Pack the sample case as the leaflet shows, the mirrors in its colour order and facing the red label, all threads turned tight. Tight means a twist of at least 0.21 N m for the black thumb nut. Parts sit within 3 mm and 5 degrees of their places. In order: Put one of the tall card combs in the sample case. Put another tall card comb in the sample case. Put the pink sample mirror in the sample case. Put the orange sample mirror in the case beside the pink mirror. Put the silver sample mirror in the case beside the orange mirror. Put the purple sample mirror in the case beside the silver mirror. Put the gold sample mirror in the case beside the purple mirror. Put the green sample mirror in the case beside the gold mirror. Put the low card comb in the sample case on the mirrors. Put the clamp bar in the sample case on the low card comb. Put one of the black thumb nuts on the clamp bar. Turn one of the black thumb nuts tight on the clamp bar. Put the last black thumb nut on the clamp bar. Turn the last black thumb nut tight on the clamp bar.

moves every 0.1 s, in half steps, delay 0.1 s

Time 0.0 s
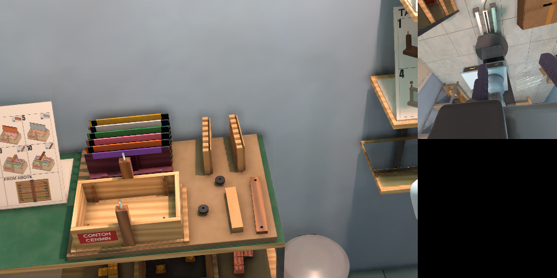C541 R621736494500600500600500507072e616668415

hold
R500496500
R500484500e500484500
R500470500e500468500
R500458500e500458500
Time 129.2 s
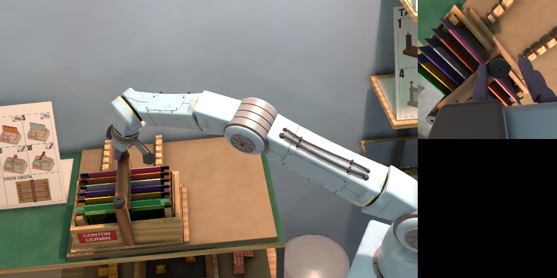C541 R426762529466592517545500589044e513700481

R477506520
R479506526
R490502528
R506500534
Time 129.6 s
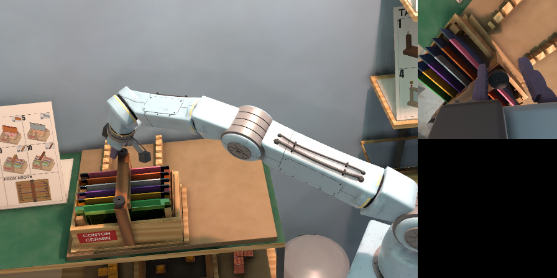C541 R422762533466592517545500589044e510711486

R518500539
R528500529
R536500515
R541498493
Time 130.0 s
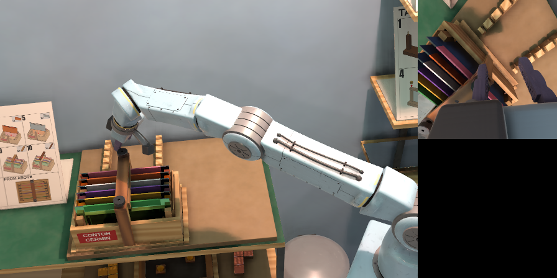C541 R426762540466592517545500589044e513706488

R544500479
R531498470
R517500468
R504500469
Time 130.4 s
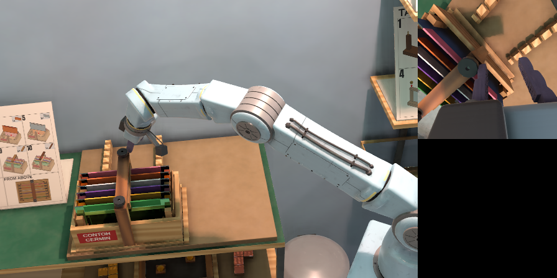C541 R434762536466592518545500589044e517693484

R493500471
R489500472
R488500470
R478500474
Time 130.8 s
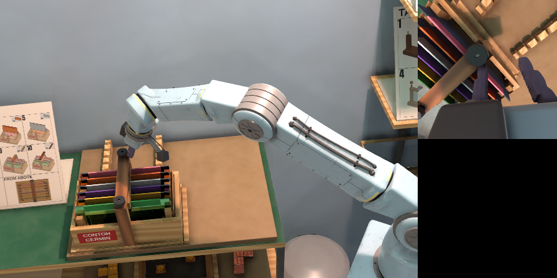C541 R433762530466592517545500589044e517691480

R471500485
R467498500
R467494512
R480496510
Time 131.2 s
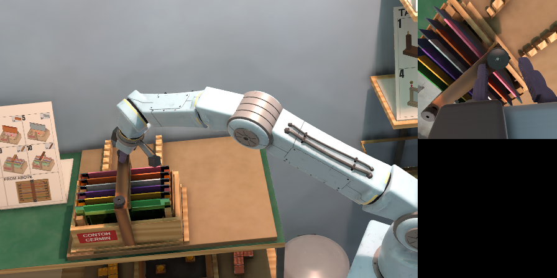C541 R427762528466592517545500589044e513698480

R493500504
hold
hold
R489502512
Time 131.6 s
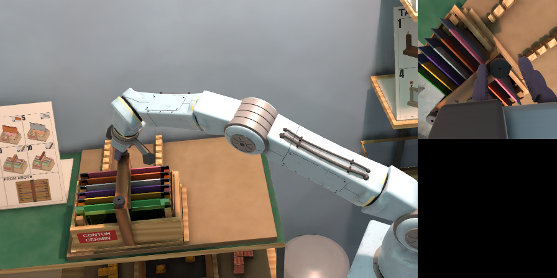C541 R425762529466592517545500589044e513700481

R478504521
R480506527
R489504526
R500502522
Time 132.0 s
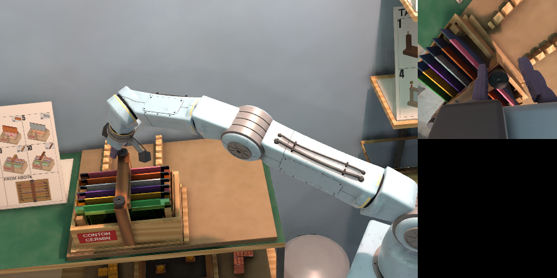C541 R422762533466592517545500589044e510711486

R503502515
R498500504
R491500494
R494500480
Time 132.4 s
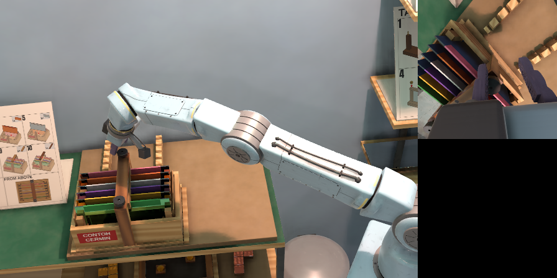C541 R421762536466592517545500589044e510715487

R505500471
R520494473
R529494479
R521496489
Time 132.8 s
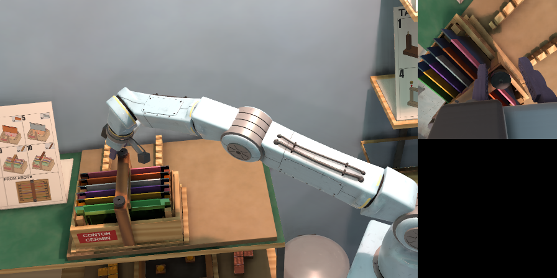C541 R424762530466592517545500589044e512702482

hold
hold
hold
R506502498502472496500
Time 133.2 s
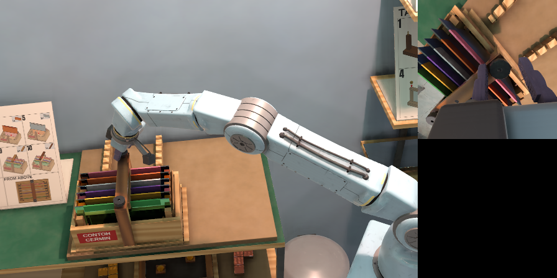C541 R425762529466592517545500589044e513700481

R511506498505444492500
R512504500506432494500
R511502498505432497500
R510502501504432500500
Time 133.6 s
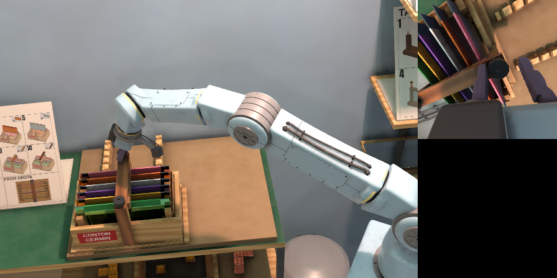C541 R427763529465593506507496600044e516700488

R509502503504436500460
R506500506503460501460
R501498502501486502460
R501498502501500502462
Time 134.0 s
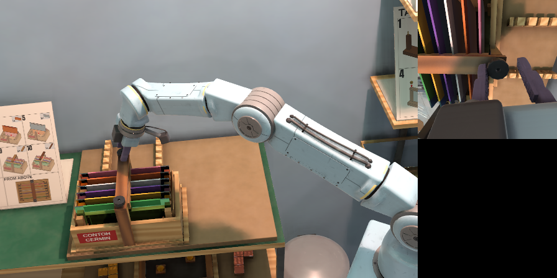C541 R429763529465593495470493595032e518702493

hold
hold
R500500500500506500500
R497498502497532499500
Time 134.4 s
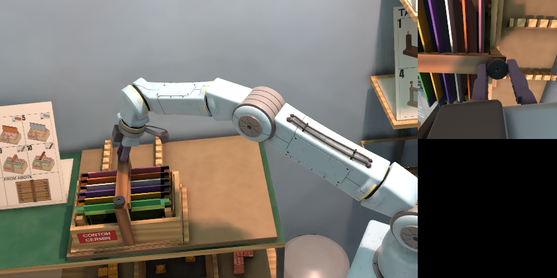C541 R429763529464593496471493595028e518702493

R492498503494562499500
R491498504494574499500
R491498504493576500500
R492498505492578503500
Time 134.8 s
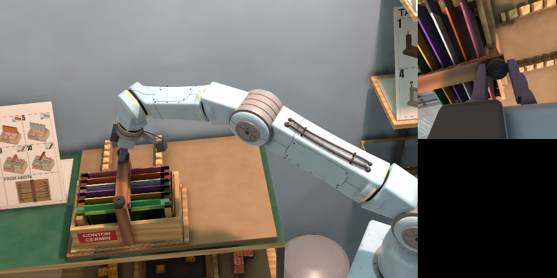C541 R427763529466594509515496599028e514700485

R492498505492576505500
R491498508492576505500
R493498507492574505500
R494498506494560506500
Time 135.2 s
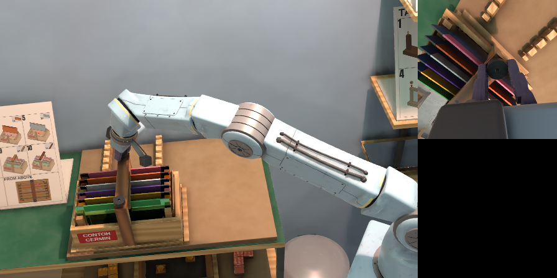C541 R425763530473594523566500575028e510706479

R496498505494544506500
R498498504496524505500
hold
hold
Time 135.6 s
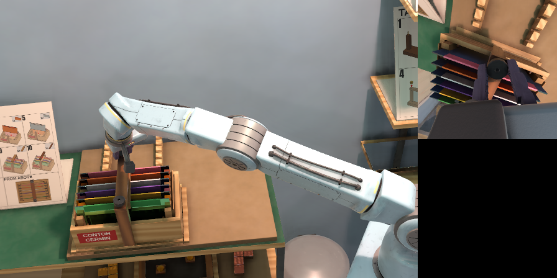C541 R425762531478594528583502556028e508710478

R498498501498502504512
hold
hold
hold
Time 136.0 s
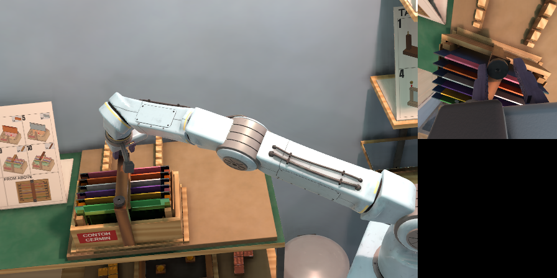C541 R425762531477593527583504555040e508710478

R500498500
R499484498
R501464497500500500532
R513442491498496497500
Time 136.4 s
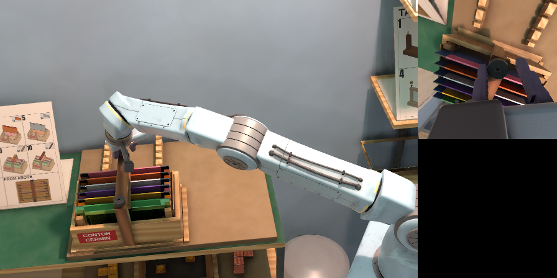C541 R425760531477593527583504555040e508709479

R530432483497488488500
R555444467494470476500
R575468454488452463500
R590478447482444457500
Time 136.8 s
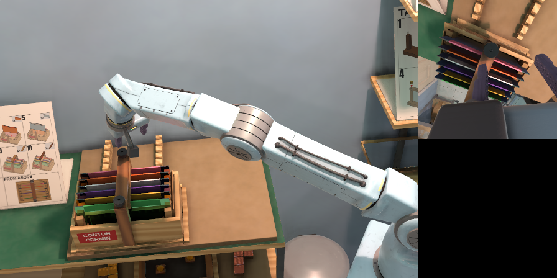C541 R433748526485597521574497567072e513695475

R591482449478442459500
R588482448475442461500
R586484452474444464500
R566488462478456474500
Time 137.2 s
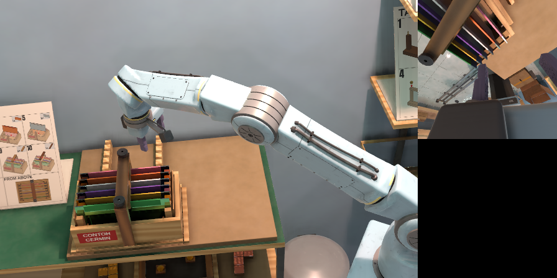C541 R454743514512599502532494595072e519683473

R543492475484472482500
R522498486491486489500
R507500496
hold
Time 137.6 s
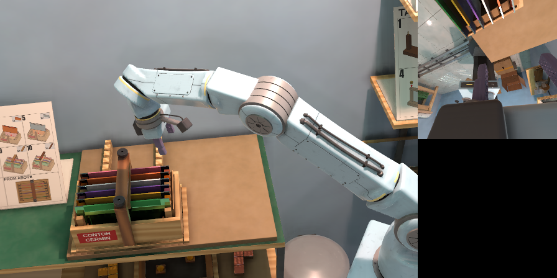C541 R460742510520598496519500598072e521681473

hold
hold
hold
hold
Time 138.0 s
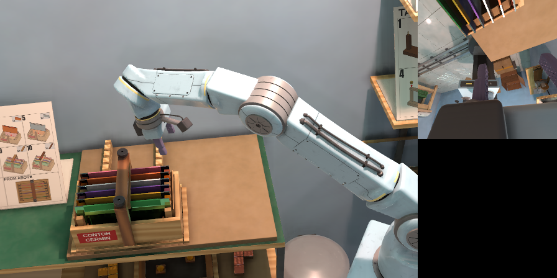C541 R460742510520598496519500598072e521681473

hold
hold
hold
hold
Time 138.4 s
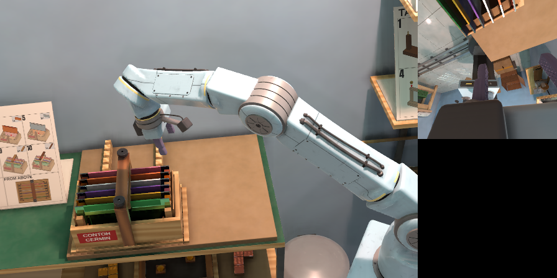C541 R460742510520598496519500598072e521681473

done
